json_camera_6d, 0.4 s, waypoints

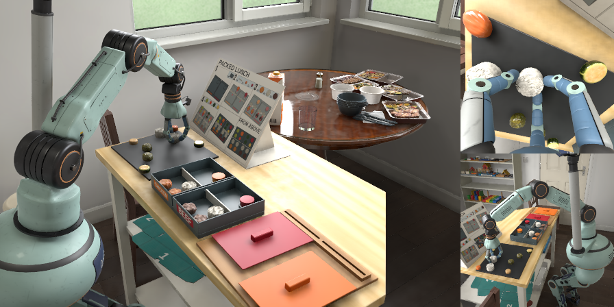R -208 -62 1721, 0 89 46, 47 40 -79, 38, tips 0 -42 147, 17 10 147, -17 10 147. Base. Camera 752, 0 -89 -45
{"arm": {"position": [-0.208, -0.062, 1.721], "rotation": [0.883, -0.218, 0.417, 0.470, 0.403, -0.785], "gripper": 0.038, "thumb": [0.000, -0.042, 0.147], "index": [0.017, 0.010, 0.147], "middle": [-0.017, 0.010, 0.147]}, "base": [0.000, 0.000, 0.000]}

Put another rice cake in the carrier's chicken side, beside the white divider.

{"arm": {"position": [-0.208, -0.065, 1.719], "rotation": [0.883, -0.218, 0.417, 0.470, 0.403, -0.785], "gripper": 0.022, "thumb": [0.000, -0.037, 0.147], "index": [0.015, 0.006, 0.148], "middle": [-0.015, 0.007, 0.148]}, "base": [0.000, 0.000, 0.000]}
